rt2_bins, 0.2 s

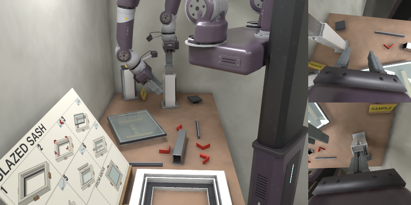R 423 -39 207, -1 -1 -100, 75 -67 0, 6. L 364 99 147, -30 -57 -76, -69 68 -24, 54. Base. Camera -478 969 579, 65 -65 -38, -71 -70 -3

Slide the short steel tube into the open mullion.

0 128 128 102 128 128 128 228 128 128 128 128 128 128 110 128 128 128
